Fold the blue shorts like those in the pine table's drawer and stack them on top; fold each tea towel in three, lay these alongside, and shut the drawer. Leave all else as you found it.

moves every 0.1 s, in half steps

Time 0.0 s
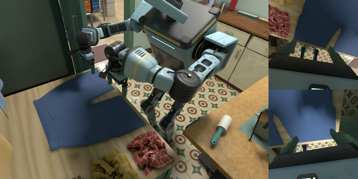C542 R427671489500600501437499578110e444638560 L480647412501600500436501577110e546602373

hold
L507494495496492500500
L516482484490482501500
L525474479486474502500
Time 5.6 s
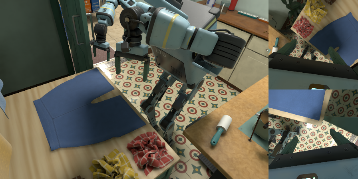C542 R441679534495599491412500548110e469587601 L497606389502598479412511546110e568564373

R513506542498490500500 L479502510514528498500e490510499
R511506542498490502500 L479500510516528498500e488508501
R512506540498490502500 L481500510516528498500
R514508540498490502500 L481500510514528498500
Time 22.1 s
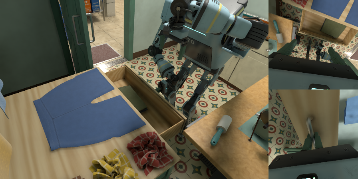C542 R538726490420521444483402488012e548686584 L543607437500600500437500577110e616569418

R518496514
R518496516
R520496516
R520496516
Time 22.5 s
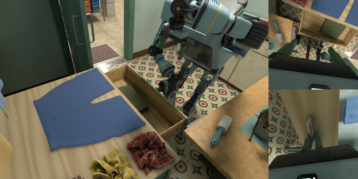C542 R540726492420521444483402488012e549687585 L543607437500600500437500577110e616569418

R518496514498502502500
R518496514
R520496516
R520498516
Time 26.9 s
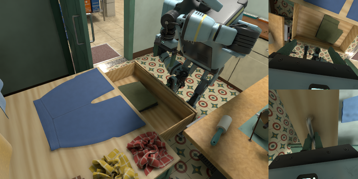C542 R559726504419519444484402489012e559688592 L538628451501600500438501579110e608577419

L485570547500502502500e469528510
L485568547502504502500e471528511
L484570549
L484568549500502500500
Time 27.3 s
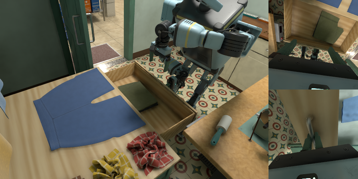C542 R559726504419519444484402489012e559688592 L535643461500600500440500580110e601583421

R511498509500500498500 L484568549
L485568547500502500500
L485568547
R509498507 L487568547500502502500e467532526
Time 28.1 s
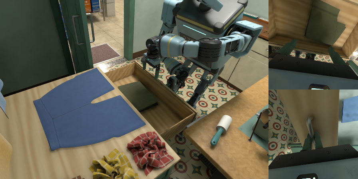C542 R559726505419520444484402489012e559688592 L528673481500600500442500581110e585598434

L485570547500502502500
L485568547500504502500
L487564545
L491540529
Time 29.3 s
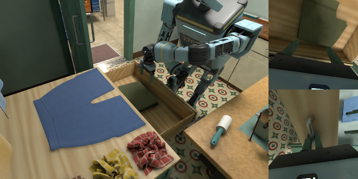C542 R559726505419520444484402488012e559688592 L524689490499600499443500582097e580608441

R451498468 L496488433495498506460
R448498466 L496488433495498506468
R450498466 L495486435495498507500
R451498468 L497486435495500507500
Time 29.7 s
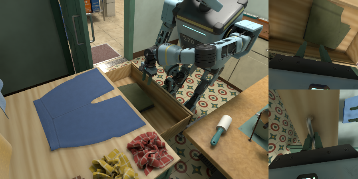C542 R550726499419520444483402488012e555688589 L523685474493600495442500581044e585605433

R449498468 L497488435495500506500
R449498468 L496488433495498506500
R449498468 L495486435495498507500
R449498468 L497486435493498507500
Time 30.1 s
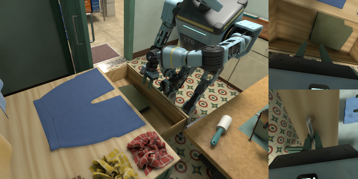C542 R542726493419521444483402488012e551688586 L523683460489599492441500581044e591603426

R449498468 L497488435493498505500
R449498468 L495488435495498506500
R449498468 L496486433495498507500
R449498468 L496486433495498507500
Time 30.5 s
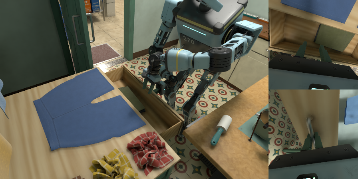C542 R533726487419521444483402488012e548687583 L523680446484598488440500580044e597602421

R449498468 L495488435495498507500
R449498468 L495486435495498507500
R449498468 L497486435495498506500
R449498468 L497486435495498506500
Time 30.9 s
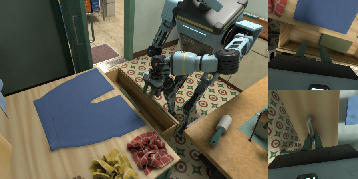C542 R524726481419521444483402488012e545686579 L522677432479597484439500579044e603601416

R449498468 L495488435495498507500
R449498468 L495488435495498507500
R449498468 L497488435495498506500
R449498468 L495486435493498505500
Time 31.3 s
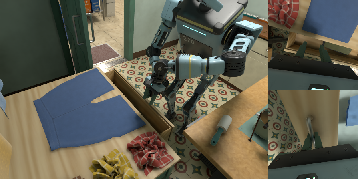C542 R515726475419520444483402488012e542685574 L522674419475595480438500578044e607601413

R449500468 L495486435493498507500
R449500468 L495486435495498507500
R451500468 L498488433495498507500
R451500470 L497488435495498507500
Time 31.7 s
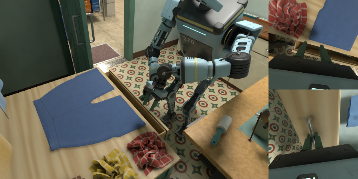C542 R507726469419520444484402488012e540683568 L521671405470592476437500578044e611601410

R449500468 L497486435495498506500
R459500475 L496488449495500506500
L497496473
hold
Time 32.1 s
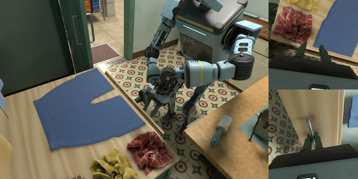C542 R500726464419520444484402488012e538681564 L521669395467591474437500577044e614602409

R492500497
hold
hold
R500500500500500500500
hold
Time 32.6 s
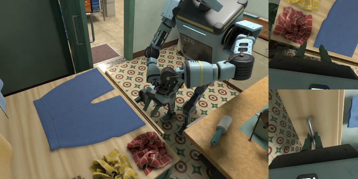C542 R500726464419520444484402488012e538681564 L521669394467591473437500577044e614602409

hold
hold
R500500500500500500532
hold
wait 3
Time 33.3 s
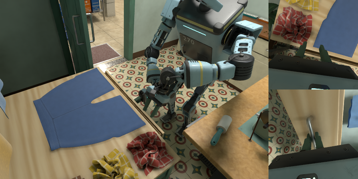C542 R500726464419520444484402488021e538681564 L521669395467591473437500577044e614602409

hold
R500502500
hold
hold
hold
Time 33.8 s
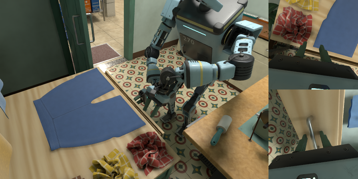C542 R500726464419520444484402488044e538681564 L521669395467591473437500577044e614602409

R506498503
R517494512
R526492521
R533490526
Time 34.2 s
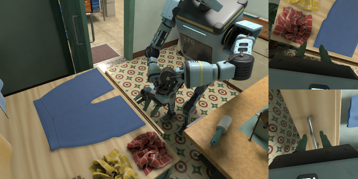C542 R504725467419520444484402488044e539682567 L521669395467591473437500577044e614602409

R535490526
R537492526
R535484524502500496500
R532470520510498487500
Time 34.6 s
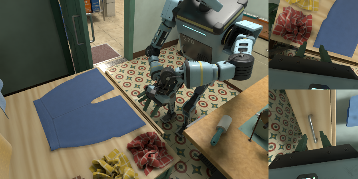C542 R512722472420523444481403487044e541684573 L521669395467591473437500577044e614602409

R524456515515496478500e480494530
R522452515517496476500e477490524
R525452513519496476500
R527454513519496474500
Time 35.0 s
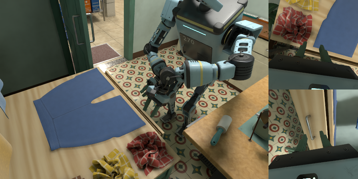C542 R517712476428544447465410473044e537682579 L521669395467591473437500577044e614602409

R525452513519496474500
R526450515519496476500
R526452515517496476500
R526452515517496474500
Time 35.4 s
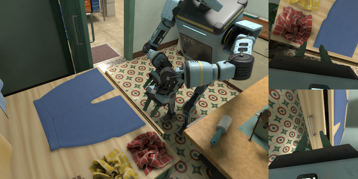C542 R523701479440564452450423460044e535681578 L521669395467591473437500577044e614602409

R531456510517494474500
R545464495513490473500e496496461
R556472482511488473500e503498454
R563474477509488473500
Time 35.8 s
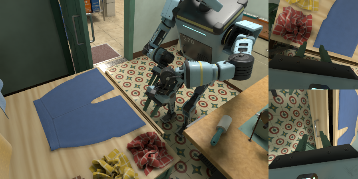C542 R532694478455577455441437451044e534681571 L521669395467591473437500577044e614602409

R563474477509488473500 L500498500
R563474479507488471500
R563474479507486471500
R563474479509486473500
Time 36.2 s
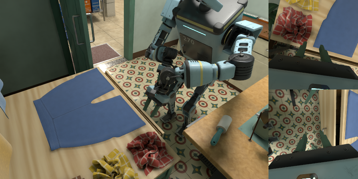C542 R547688473479588457434455440044e538681560 L521669395467591473437500577044e614602409

R565474479509488473500
R565472479509488471500
R563472481509488471500
R563472481509486473500e518486452
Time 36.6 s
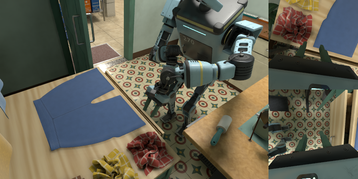C542 R561682469502593463432474431044e545679549 L521669395467591473437500577044e614602409

R565472481507486473500e499478456
R563470481507488471500e487472458
R563470481509488471500e482470460
R565470481509486471500e482468460
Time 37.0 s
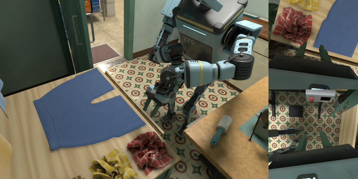C542 R575676465525592470436493424044e543674540 L521669395467591473437500577044e614602409

R554474484507488477500e488474468
R529484491504494486500e494486483
hold
hold
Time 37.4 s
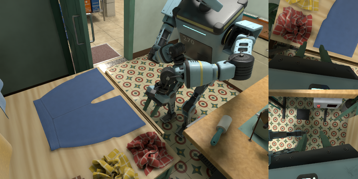C542 R580673463534591474439500421044e542670535 L521669395467591473437500577044e614602409

hold
hold
B502500499
B508502497
B518504493
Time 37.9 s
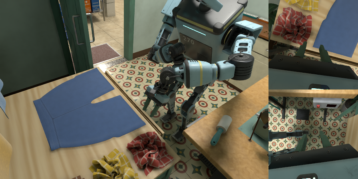C542 R579673463533590473438500421044e541670535 L520668394467590473437500578044e613602408

B529506488
B539508484
B547510480
B554511477
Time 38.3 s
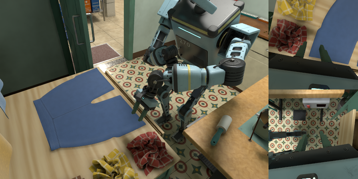C542 R565673453532590472435500424044e531670526 L503669387466591475440500580044e597602396

B560512475
B564513474
B566513473
B567513472
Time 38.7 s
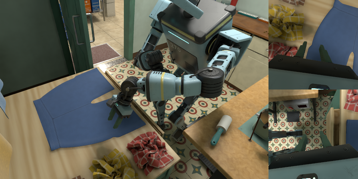C542 R541673436530591470429500430044e512670513 L473669376464591478447500585044e568602378

B565513473
B561512474
B556511476
B549510479
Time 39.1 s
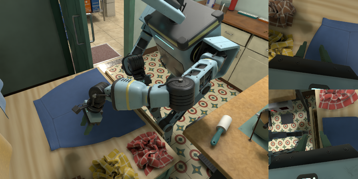C542 R515673422528590468424500435044e492670501 L443669367463591481454500589044e537602362

B541509483
B532507487
B522505491
B511502495
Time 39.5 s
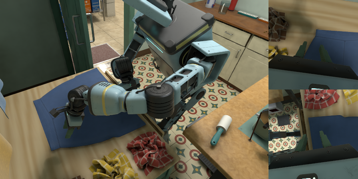C542 R500673415526590467421500439044e481670495 L426669363462591482457500590044e520602355

hold
hold
hold
hold
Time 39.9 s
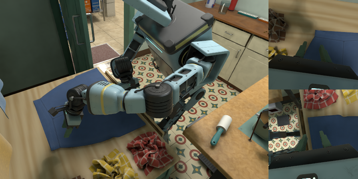C542 R500673416526590466421500439044e481670495 L426669364462591482458500591044e520602355

hold
hold
hold
R513520477500502500500e490492497 L477526503
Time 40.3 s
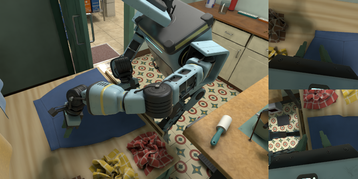C542 R500673416526590466421500439044e481670495 L426669364462591482458500591044e520602354

R525540455e483482490 L455552509500498500500
R530550447500504500500e488482484 L444566512
R530548447500504500500 L444562512500498500500
R532550445500504500500 L446564512500498500500
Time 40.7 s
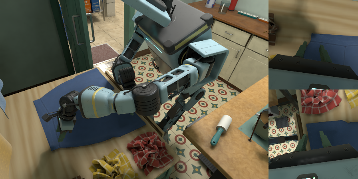C542 R506683405525591466420500441044e479667492 L415681365462591482457500590044e510611365

R530548449500504500500 L450560510
R518540468 L469550506
R505530489 L490534503500498502500
R502526498 L498528500
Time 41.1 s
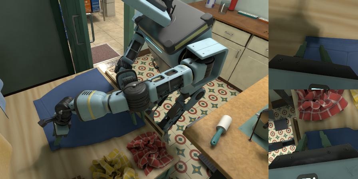C542 R510691398524591466419500442044e484668488 L408691367462591482456500590044e503620376

R500524500 L500524500
R500516500 L500516502
L500504500
hold
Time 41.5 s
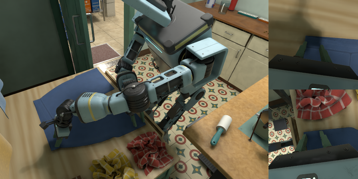C542 R510695398524591466419500442044e485669489 L408695367462591482455499590044e503622377

hold
L500502500
R500504502 L500506500
R500506500 L500508500
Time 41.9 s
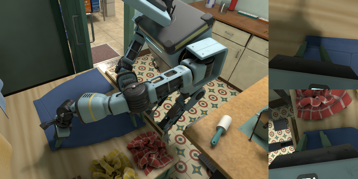C542 R510695398524591466418500442044e485669489 L408695367462591482455499590044e503622377

R500508500 L500506500
R500508500 L500506500
R500508500 L500508500
R500506500 L500508500
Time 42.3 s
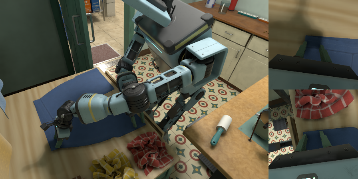C542 R510697398524591466419500442044e485670490 L408697367462591481455500590044e503623378

R500506500 L500506500
R500508500 L500506500
R500508500 L500508500
R500506500 L500508500
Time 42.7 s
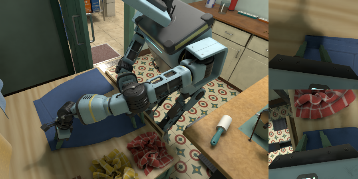C542 R510698398524591466419500442044e485670490 L409698367462591481455500590044e503624379

R500506500 L500506500
R500508500 L500506500
L500508500
L500508500
hold
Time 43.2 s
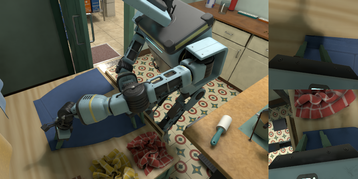C542 R510698398524591465419500442044e485670490 L408699367462590481455500590044e503625379

hold
R498506500500500500492 L500508500500500498492
L500508502
R496506498500500500490 L498508504500500500490
R494506497 L498508504
